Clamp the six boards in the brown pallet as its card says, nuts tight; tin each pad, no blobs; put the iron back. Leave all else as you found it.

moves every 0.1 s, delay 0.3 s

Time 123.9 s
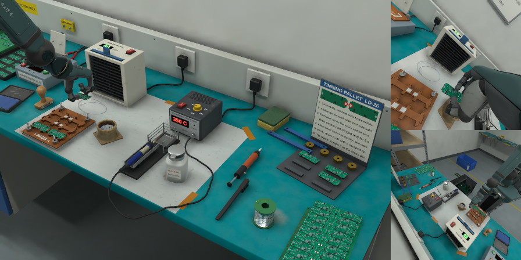C536 R410699557502600500564499577009t518530607i518564608m506544568e362573496

B483500503
hold
R501501501
hold
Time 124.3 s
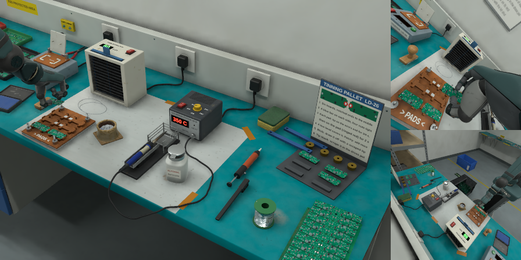C536 R396699551502600500562499579009t518530607i518564608m506544568e350573489

hold
hold
R502511502
R505524505
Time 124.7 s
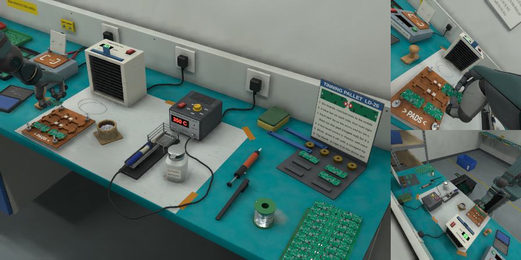C536 R396699552502600500562499579009t518530607i518564608m506544568e350573490

R508535507
R508540508
R506536506
R505525504
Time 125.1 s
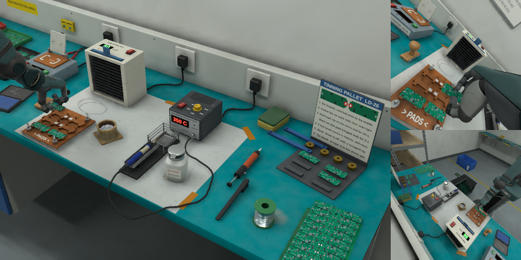C536 R398708554502600499562499579009t518530607i518564608m506544568e357577497

R503512502
hold
hold
hold
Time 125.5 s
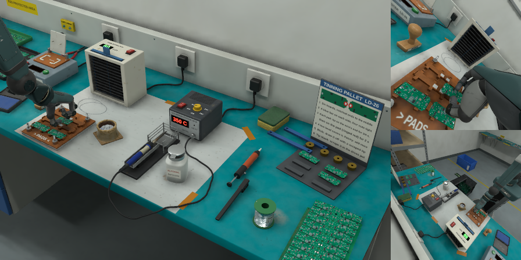C536 R401719556502600499562499579009t518530607i518564608m506544568e364585506

R502507499501501499500
R504513499
R504512499501500499500
R502508500
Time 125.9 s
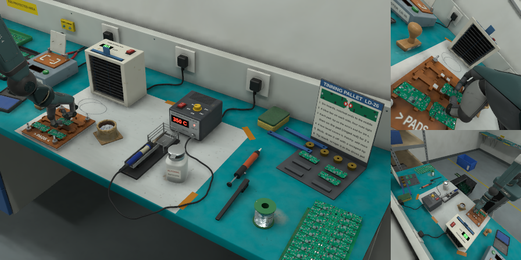C536 R401721556503600500562498578009t518530607i518564608m506544568e365586507

R500506500
R500506500
R500505499500500500500m500500501
Ri500498500
